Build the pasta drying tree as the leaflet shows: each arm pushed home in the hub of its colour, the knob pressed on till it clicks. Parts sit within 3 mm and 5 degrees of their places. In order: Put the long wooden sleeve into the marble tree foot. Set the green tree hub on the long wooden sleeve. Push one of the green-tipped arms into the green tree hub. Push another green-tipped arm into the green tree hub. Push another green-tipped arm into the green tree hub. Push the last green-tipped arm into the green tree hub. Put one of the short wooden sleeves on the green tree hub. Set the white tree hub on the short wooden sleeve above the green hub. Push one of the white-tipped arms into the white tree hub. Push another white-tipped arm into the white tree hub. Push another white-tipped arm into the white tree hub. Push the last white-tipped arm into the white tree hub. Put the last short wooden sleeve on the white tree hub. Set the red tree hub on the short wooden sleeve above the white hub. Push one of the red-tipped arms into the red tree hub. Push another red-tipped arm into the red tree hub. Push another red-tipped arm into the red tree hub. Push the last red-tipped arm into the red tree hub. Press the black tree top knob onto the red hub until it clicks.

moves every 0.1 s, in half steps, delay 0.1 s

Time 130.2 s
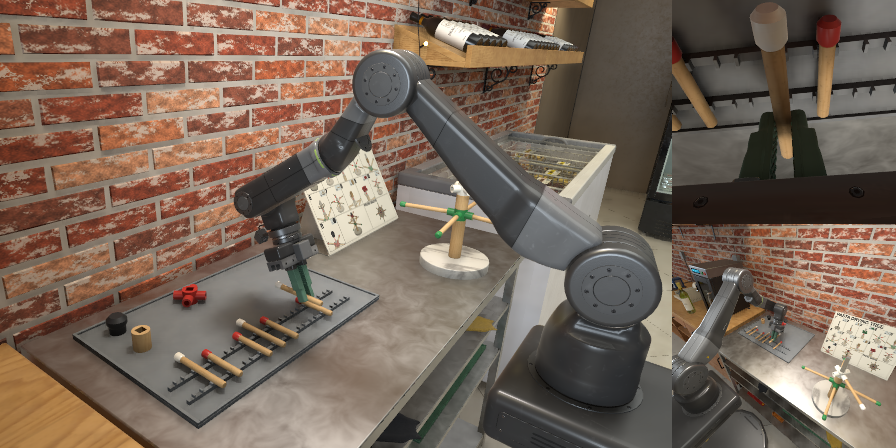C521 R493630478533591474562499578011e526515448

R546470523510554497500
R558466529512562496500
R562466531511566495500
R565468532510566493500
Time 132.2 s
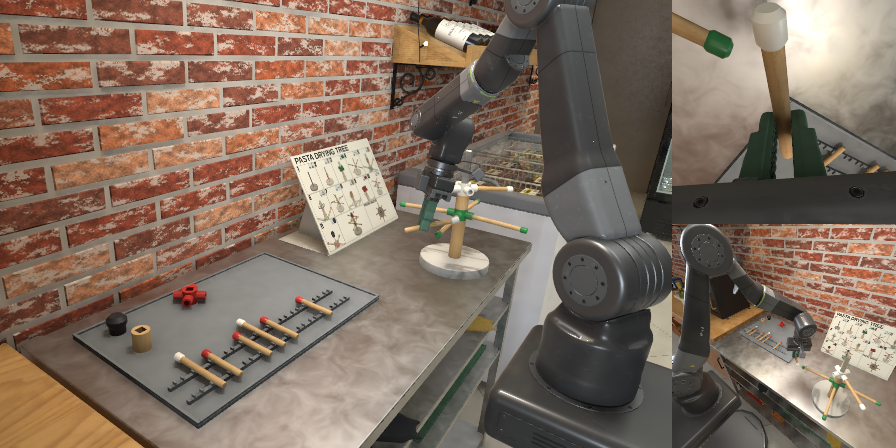C521 R559601515478597491504491400011e585480454

R568478542506568505500
R569478541505568506500
R568478539506566508500
R567480541507566510500
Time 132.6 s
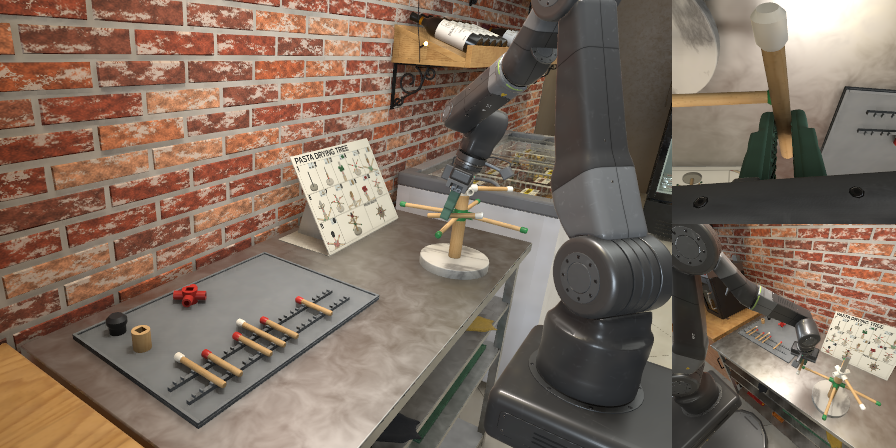C521 R573596524473596506455493411011e593477452

R567482541505566511500
R563482543505564514500
R558482542505562514500
R549484536505554514500
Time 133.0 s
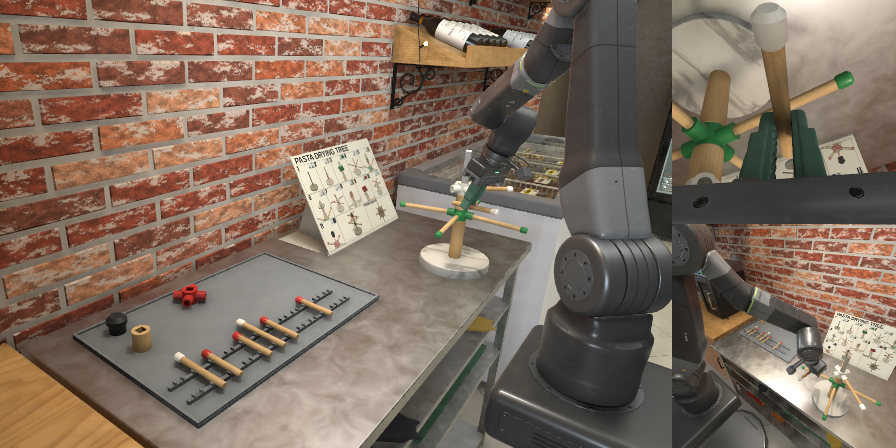C521 R589592535472592526416489447011e600476450

R536488529505544511500
R521492519503532508500
R511496512502520506500
R506498505
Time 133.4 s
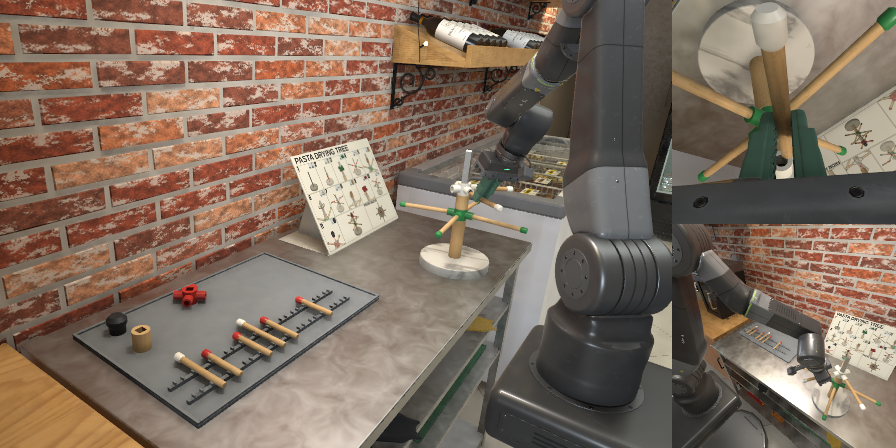C521 R596590540474590535405484472011e602476450

hold
hold
R498498497
hold
hold
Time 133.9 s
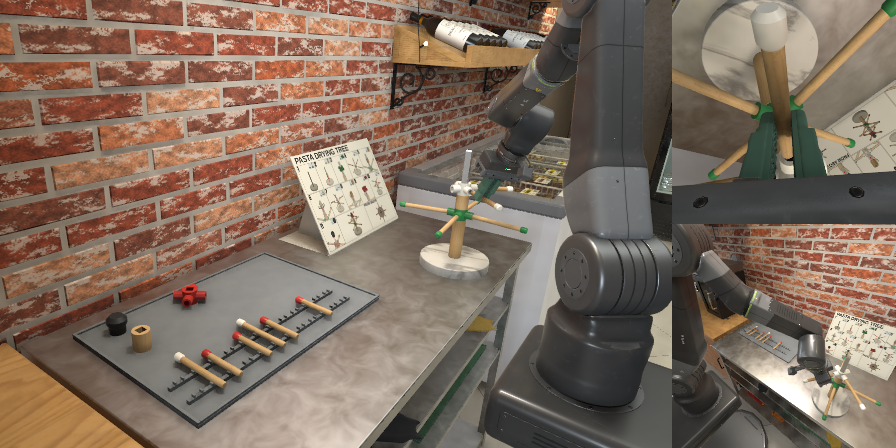C521 R596590541474589537405482475011e602476450

R498500497
R496500495
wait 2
R499498498
hold
R498498501500502500500
